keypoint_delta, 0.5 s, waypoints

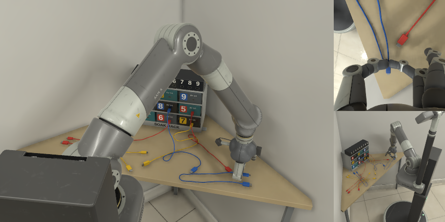R 280 918 853, 5 100 -1, 41 -1 91, 0, tips 0 -13 158, 30 97 175, 0 7 160, -30 106 172. Base. Camera 955, 0 59 81, 100 1 0

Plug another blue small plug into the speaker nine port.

R475432497507499504504498506t500511494i500511494m500483490r500505496 B500500500
